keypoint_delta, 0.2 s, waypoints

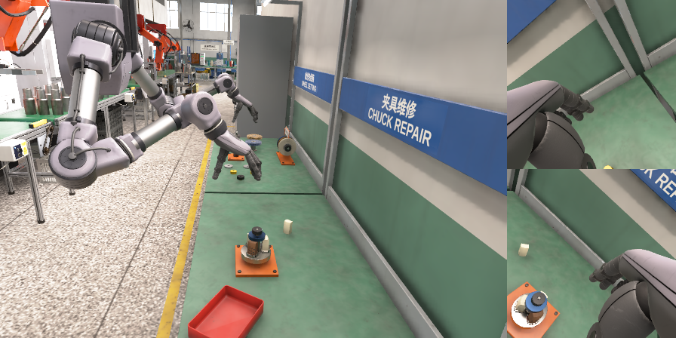R -36 335 881, 0 100 0, 97 0 24, 96, tips 15 -12 123, 26 105 124, 5 106 125, -16 106 122, -40 102 103. L -31 335 1681, 0 100 0, -97 0 -24, 96, tips 15 12 123, 26 -105 124, 5 -106 125, -16 -106 122, -40 -102 103. Base. Camera 685, 2 34 94, 100 -4 0

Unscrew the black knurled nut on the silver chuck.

R500500500500499500500499500 L500500500 B506499538
